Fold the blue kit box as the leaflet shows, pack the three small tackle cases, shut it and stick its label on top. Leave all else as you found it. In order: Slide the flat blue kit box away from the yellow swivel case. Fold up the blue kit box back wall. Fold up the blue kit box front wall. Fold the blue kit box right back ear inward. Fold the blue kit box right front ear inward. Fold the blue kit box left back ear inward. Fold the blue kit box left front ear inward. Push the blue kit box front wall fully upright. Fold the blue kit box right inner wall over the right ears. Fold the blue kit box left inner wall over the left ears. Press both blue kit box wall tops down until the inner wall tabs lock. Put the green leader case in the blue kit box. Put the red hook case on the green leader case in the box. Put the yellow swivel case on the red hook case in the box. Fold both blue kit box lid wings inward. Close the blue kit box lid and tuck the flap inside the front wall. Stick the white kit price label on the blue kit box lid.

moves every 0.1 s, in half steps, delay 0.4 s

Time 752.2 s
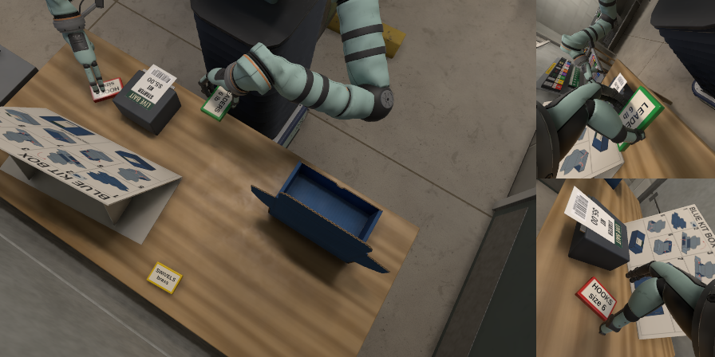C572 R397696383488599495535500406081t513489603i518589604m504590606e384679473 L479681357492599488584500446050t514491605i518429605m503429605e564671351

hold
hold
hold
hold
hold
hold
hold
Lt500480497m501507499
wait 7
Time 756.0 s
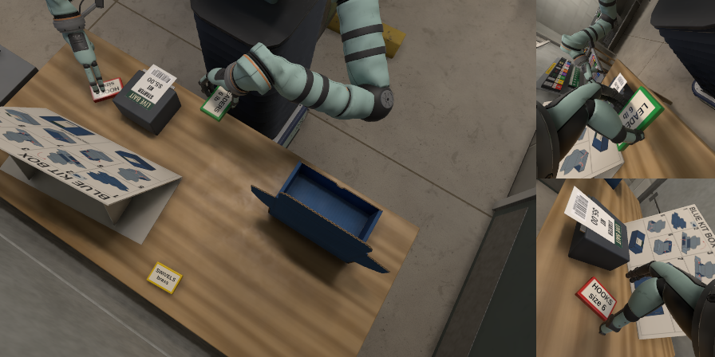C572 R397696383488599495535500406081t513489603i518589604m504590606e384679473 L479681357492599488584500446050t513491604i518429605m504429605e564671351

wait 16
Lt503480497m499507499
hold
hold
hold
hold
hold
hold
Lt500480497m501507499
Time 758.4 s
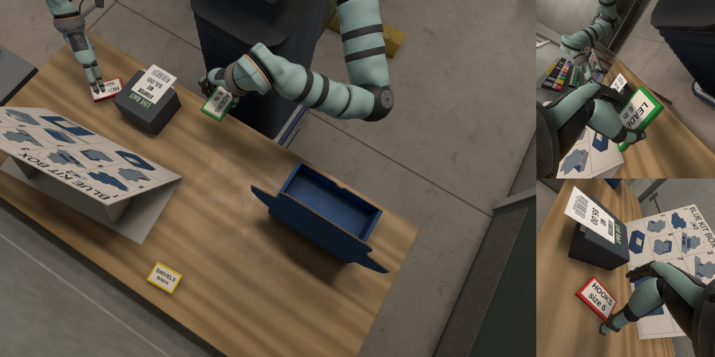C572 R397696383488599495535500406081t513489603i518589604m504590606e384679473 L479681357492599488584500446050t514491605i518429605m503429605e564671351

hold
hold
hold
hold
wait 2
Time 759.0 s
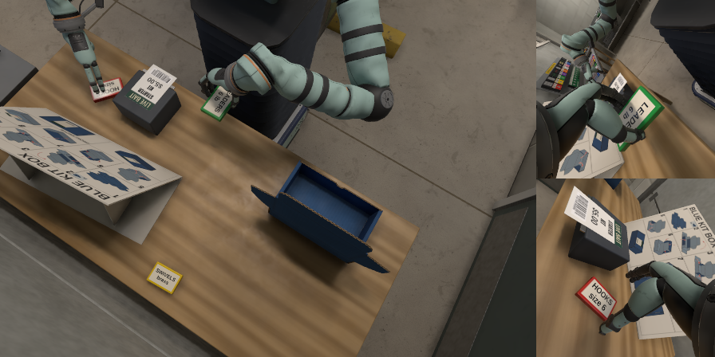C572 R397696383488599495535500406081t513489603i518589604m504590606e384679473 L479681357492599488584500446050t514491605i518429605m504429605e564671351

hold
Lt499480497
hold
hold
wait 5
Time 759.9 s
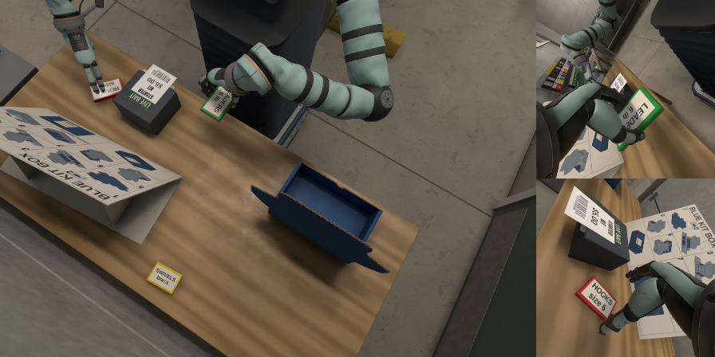C572 R397696383488599495535500406081t513489603i518589604m504590606e384679473 L479681357492599488584500446050t512491604i518429605m504429605e564671351

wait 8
Lt502480497
hold
hold
hold
hold
hold
hold
hold
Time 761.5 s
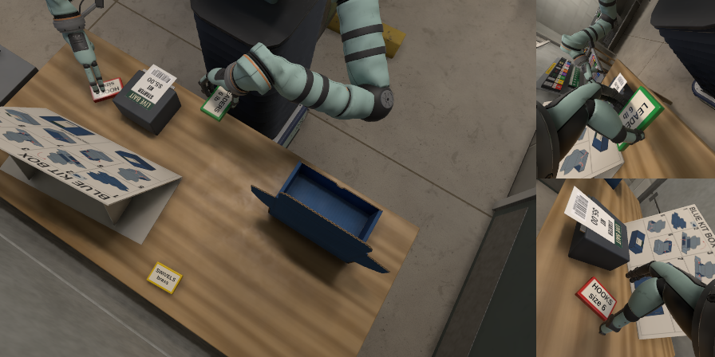C572 R397696383488599495535500406081t513489603i518589604m504590606e384679473 L479681357492599488584500446050t513491604i518429605m504429605e564671351

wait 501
R501530498t500510501i500495501m500495499
R503560495
R503562495m500495500
R503550499499500502500t500507500i500495500m500494500
R502534504t500507500i500495500m500494500
R501518503t500507500i500495500m500495500
Rt500507500i500495500m500494500
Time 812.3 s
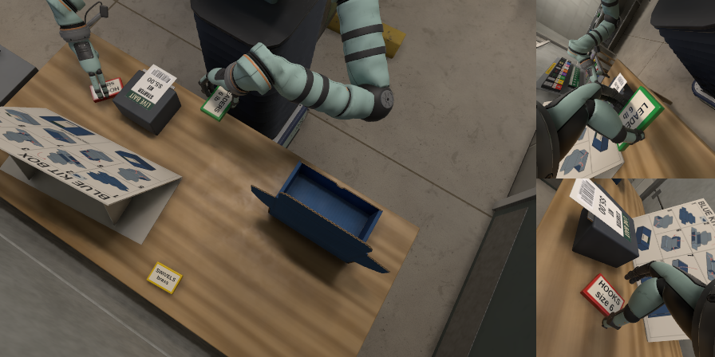C572 R397705382488599495535500406074t513498604i518584605m504585605e387682474 L479681357492599488584500446050t513491604i518429605m504429605e564671351

R502500501t500507500i500495500m500495500
Rt500506500i500495500m500495500
Rt500505500i500495500m500495500
Ri500495500m500495500
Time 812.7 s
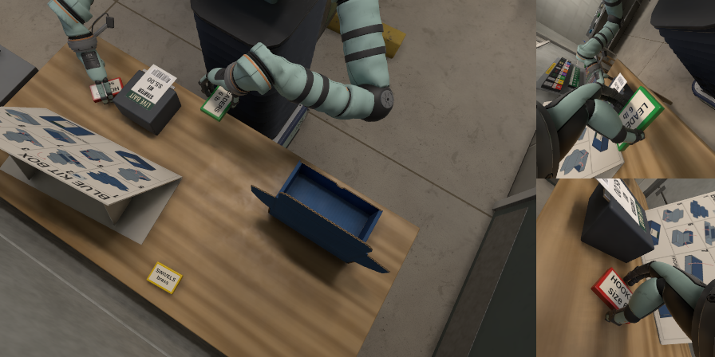C572 R397712382487599495535500406061t513506604i518578605m504579605e390686475 L479681357492599488584500446050t513491604i518429605m504429605e564671351

Rt500499500i500495500m500495500
Rt500503500i500498500m500499500
Rt500512499i500495500m500498500
Rt501520497i500491500m500497500
Rt501520496i500489499m500495499 Lm499507499
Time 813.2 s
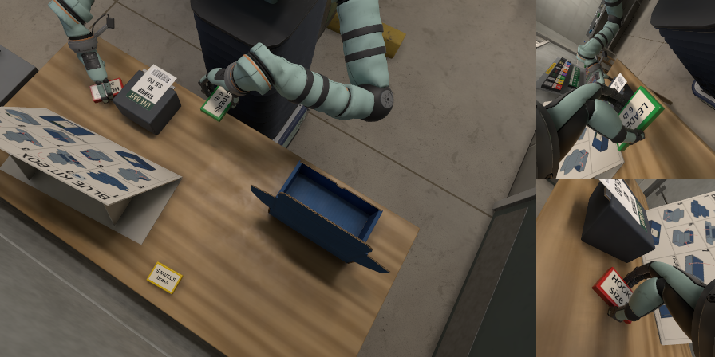C572 R397712381487599495535500406048t513512604i518572605m504572605e390686475 L479681357492599488584500446050t513491604i518429605m504429605e564671351

Rt501519496i500487499m500492499
R501490503i500486499
R503462507
R505432515500496500500e477474496
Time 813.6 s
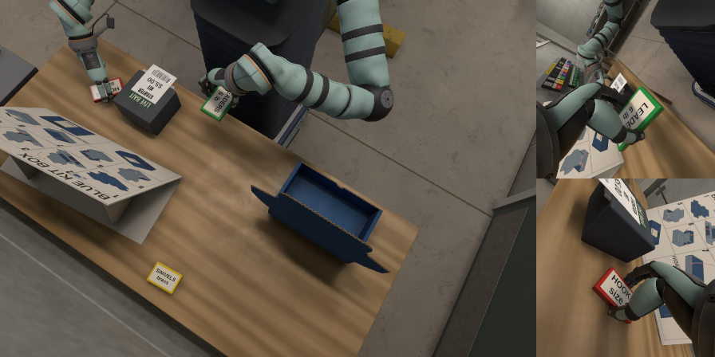C572 R397712381487599495535500406045t513514604i518571606m504572605e390686475 L479681357492599488584500446050t513491604i518429605m504429605e564671351

R515422541500476500500e470466515
R527426568500456500500
R532432582500446500500
R534434588501444498500
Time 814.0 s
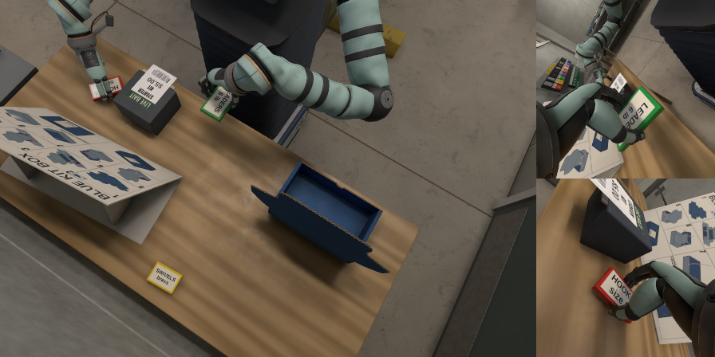C572 R397708382487599495535500406045t513514604i518571606m504571605e389685475 L479681357492599488584500446050t513491604i517429605m503429605e564671351

R535434590501444498500e472448546
R533438585501448498500e478452541
R522462553503466499500e487468522
hold
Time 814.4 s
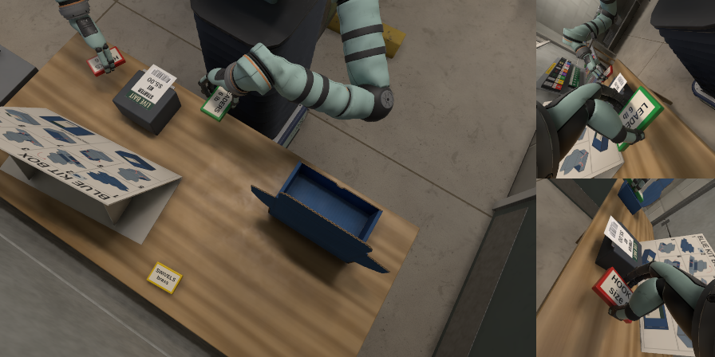C572 R403691397489599490564500423045t513513604i518571606m504571605e380672485 L479681357492599488584500446050t513491604i517429605m503429605e564671351

R502496504
hold
hold
B501505501
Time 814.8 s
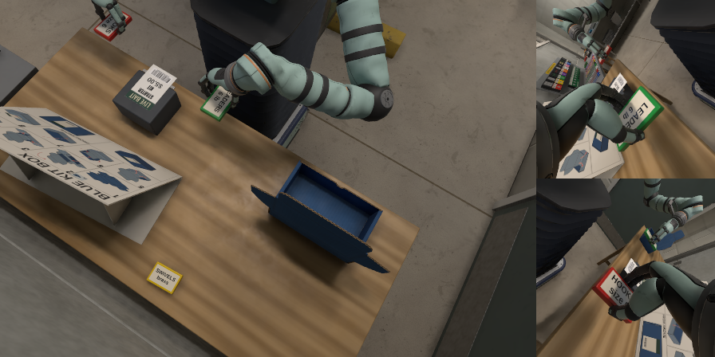C572 R409681410492599487583500445045t513513604i518571606m504571605e377666491 L479681357492599488584500446050t513491604i517429605m503429605e564671351

Rt502519496 B504513504
R507496497 Lt500480497 B507523507
B510532509
B512540512
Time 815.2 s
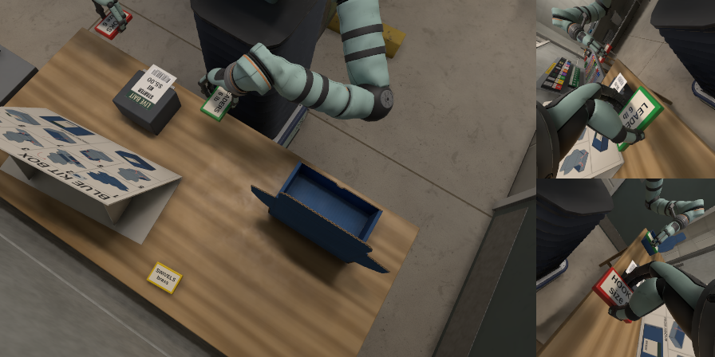C572 R409681411492599488584500446045t513513604i518571606m504571605e377666491 L479681357492599488584500446050t513491604i517429605m503429605e564671351

B514547514
B516553515
B517558517
L502498501 B518561518
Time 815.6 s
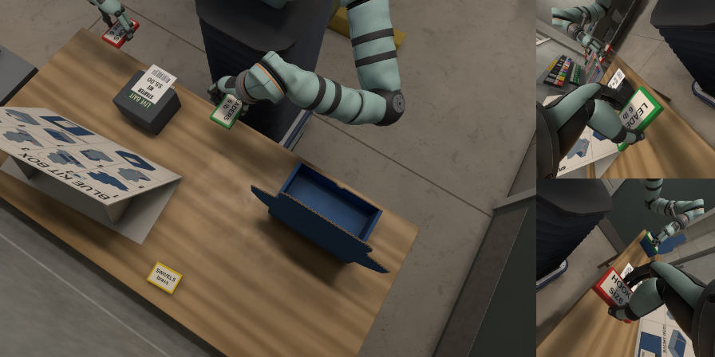C572 R416681402493599488585500447045t513513604i518571606m504571605e383666481 L486681350493599488585500447050t513491604i517429605m503429605e573671345

B518563518
B518565519
B519564519
B518561518
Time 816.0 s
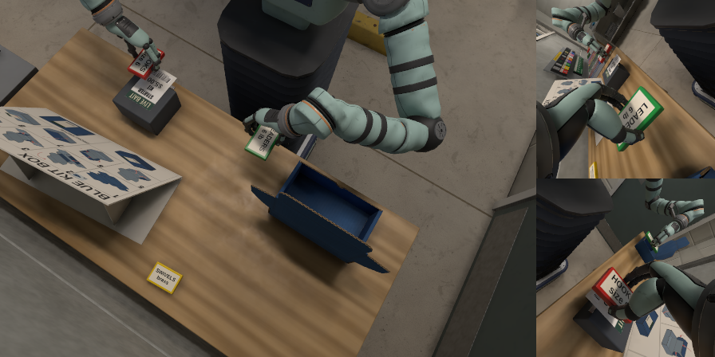C572 R434681379493599488587500451045t513513604i518571606m504571605e397666457 L508681331493599488587500451050t512491604i517429605m503429605e594671330

B517558517
B515553515
B514546513
B512539512
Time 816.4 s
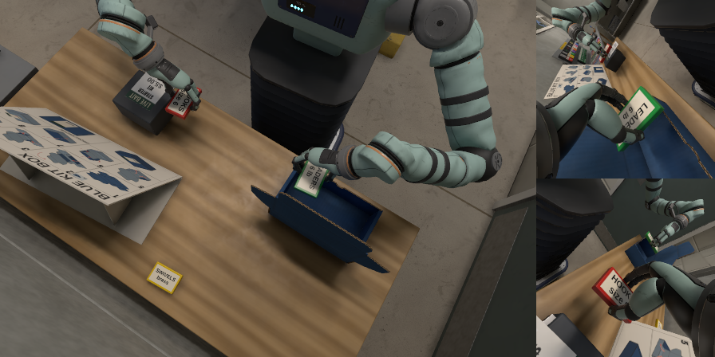C572 R462681350494599487590500457045t513513604i518571606m504571605e422665423 L538681306494599487590500457050t512491604i517429605m503429605e627671310

B509531510
B507523506
B504513503
hold
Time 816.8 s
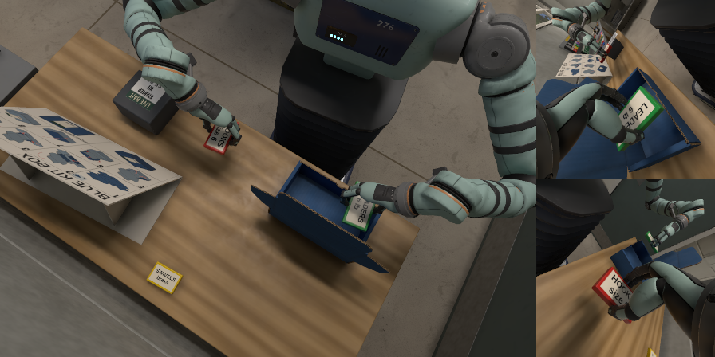C572 R483681331494599487592500461045t513513604i518571606m504571605e438665403 L561681290494599487592500461050t512491604i517429605m503429605e647671299

hold
hold
hold
hold
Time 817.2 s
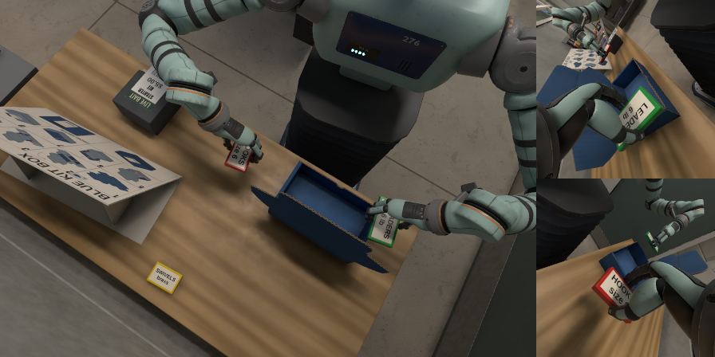C572 R491681323494599487593500463045t513513604i518571606m504571605e443665397 L570681284494599487593500463050t512491604i517429605m503429605e654671295

hold
hold
hold
hold
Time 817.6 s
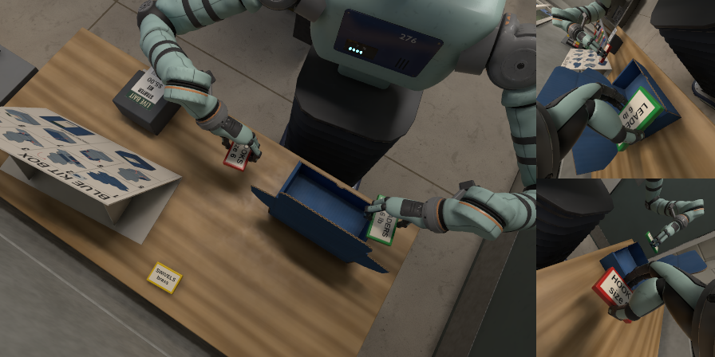C572 R490681324495599487593500463045t513513604i518571606m504571605e443665397 L568681285495599487593500463050t512491604i517429605m503429605e654671296

R507498500 L462506512500508500500
R514498499 L427514521500514500500
R510498499 L413516525500516500500e415522479
L412516527500518500500e410522486
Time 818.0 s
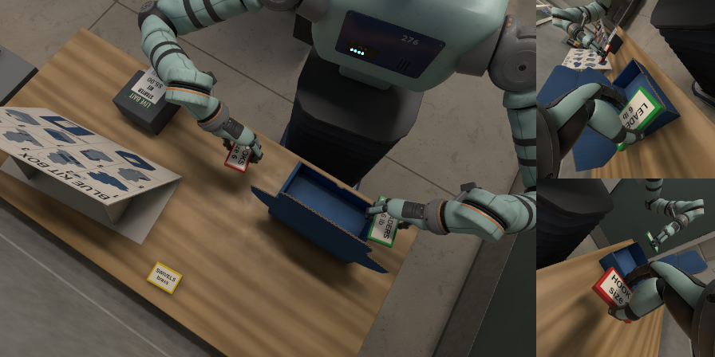C572 R490681324495599487593500463045t513513604i518571606m504571605e443666397 L569681285495599487593500463050t512491604i517429605m503429605e654671295

L414516528499518502500e412518492
L422514526499516502500e419514496
L452508518499510502500
L484500507
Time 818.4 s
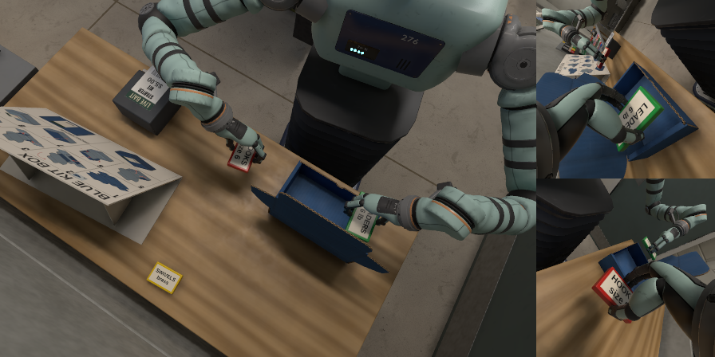C572 R492681324495599487593500463045t513513604i518571606m504571605e443666396 L556684288494599488589500455050t512491604i517429605m503429605e641673292

hold
hold
hold
hold
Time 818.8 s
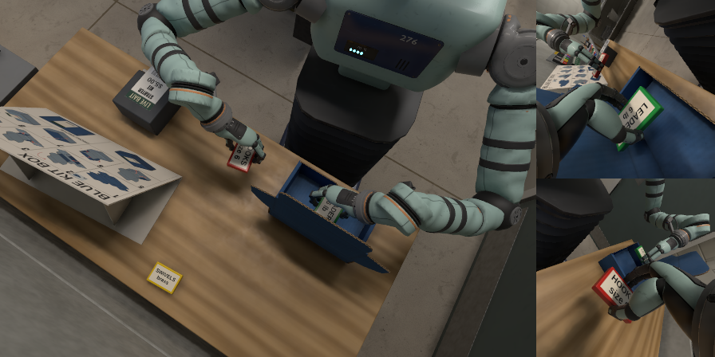C572 R492681324495599487593500463045t513513604i518571606m504571605e443666396 L539688293493599488584499445050t512491604i517429605m503429605e625676291

L501522503
Rt503519496i498487498 L501546503
L501554503
L502558501
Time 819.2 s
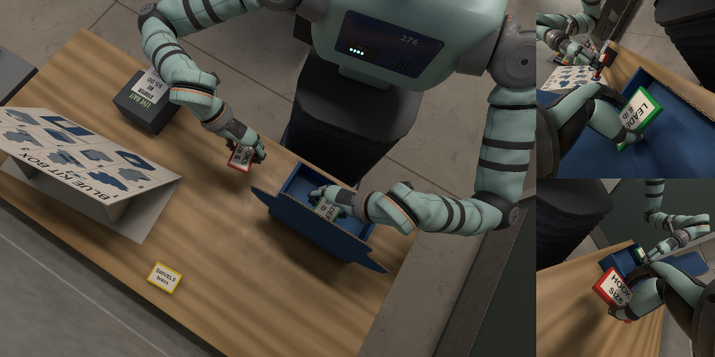C572 R492681324495599487593500463045t513513604i518571606m504571605e443666396 L540688293492599488584500445050t512491604i517429605m503429605e625676291

L503560502e501538538
Rt500519496i500487499 L503558502
L501538503
L502518501
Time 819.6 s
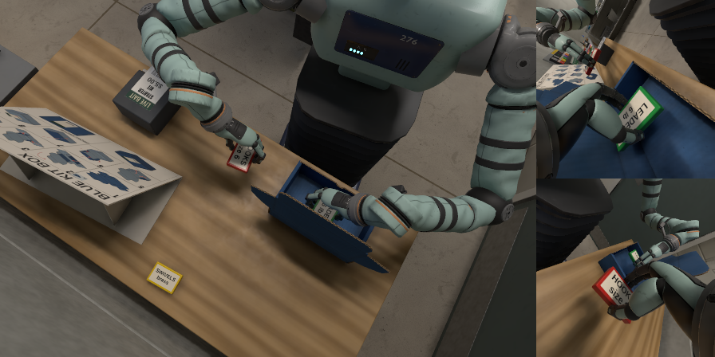C572 R492681324495599487593500463045t515513604i516571605m504571605e443666396 L539698293492599488584500445050t512491604i517429605m503429605e626683296

L502512501
Rt499519496 L502510501
hold
hold
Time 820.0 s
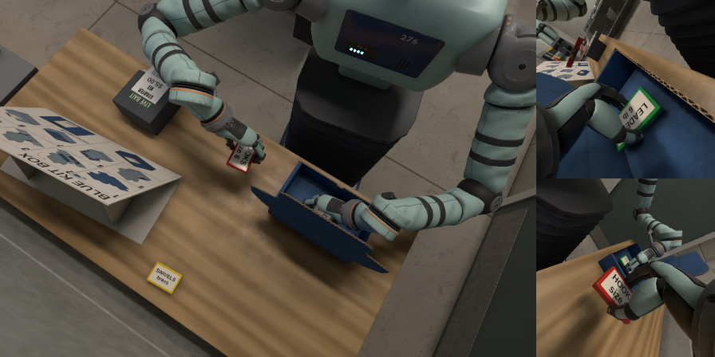C572 R492681324495599487593500463045t515513604i516571605m504571605e443666396 L539708294492599488584500445050t512491604i517429605m503429605e627688302

hold
hold
hold
hold
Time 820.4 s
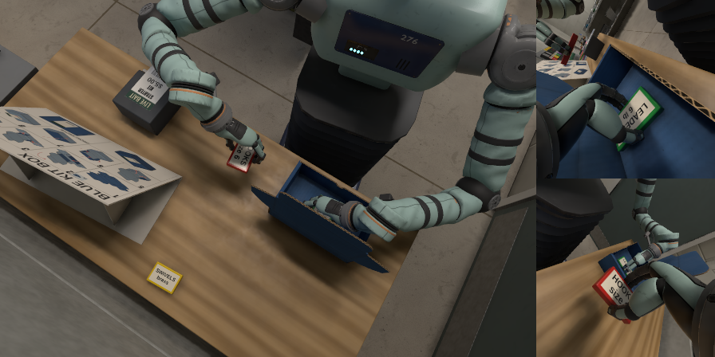C572 R492681324495599487593500463045t514513604i517571605m504571605e443666396 L539711293492599488584500445050t512491604i517429605m503429605e627689303

hold
L504496500t500490499i500507500m501504500
Rt499519496i501487499 L503494502t500499500i500501500m500501500
L502494501t500501500i500499500m500499500
L502488501t500501500i500498500m499498500
L506458506t500501500i500498500m500497500
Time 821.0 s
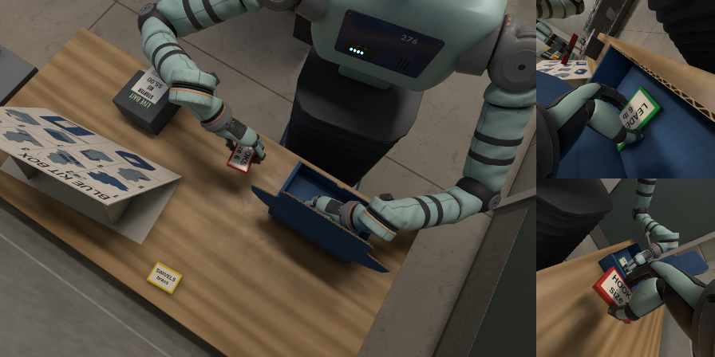C572 R492681324495599487593500463045t513513604i517571605m504571605e443666396 L539711293492599488584500445050t512491604i517429605m503429605e627689303

R508496498 L508426510t500502500i500497500m500497500e501470468
R538502479500504500500 L514414508t500509500i500492500m500492500e502460462
R572508457500510500500 L523416504503498499500t500513500i500487500m500488500e512456461
R587508447500510500500 L548438487505484499500t500515499i500489499m501486499e540464475
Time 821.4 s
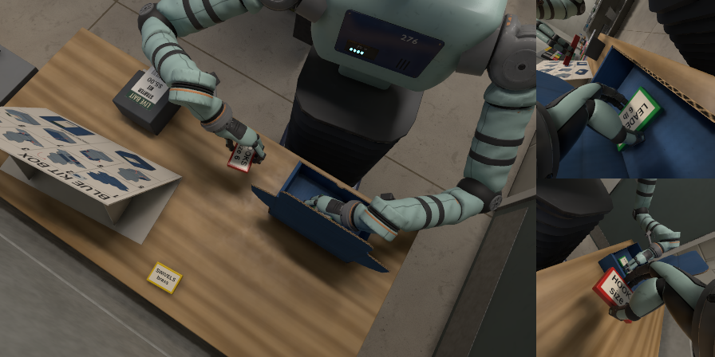C572 R492681324495599487593500463045t512514604i518571605m504571605e443666396 L540707294492599488584500445055t512494604i518427605m502426606e627687301

R590508447500510500500 L575460468507470500500i500493498m501491499e571474494
R591506449498510499500 L595470459510462499500e591476508
R592506450497510501500t502519497i499487499 L604476455509458496500m500499500e599474517
R591508449497510501500 L605476453509458496500e597472525
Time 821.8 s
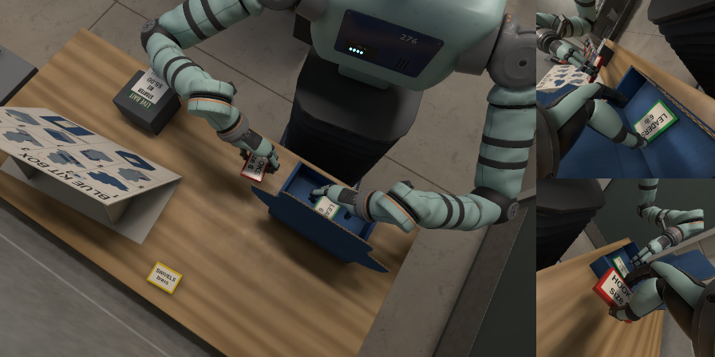C572 R504683315494599488591500458045t512514604i518570605m504571605e447669382 L545690294494599489587500450080t512507604i518413605m503414606e632679293

R588508450498510499500 L606478451509458496500e594468530
R586508449498510499500 L607480450509458496500e588466536
R580508452498510499500 L598480453508462498500e575466535
R551504472498506499500 L559486472504476498500e543478521
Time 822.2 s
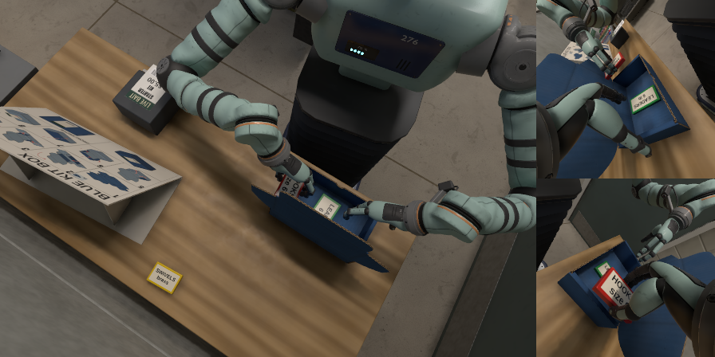C572 R524686303493599488587501451045t512513605i517570605m504571605e458673363 L567684283497600494598501479081t512511603i517415605m503410605e653673297

L517494494501492498500
hold
L495496504
R499496502
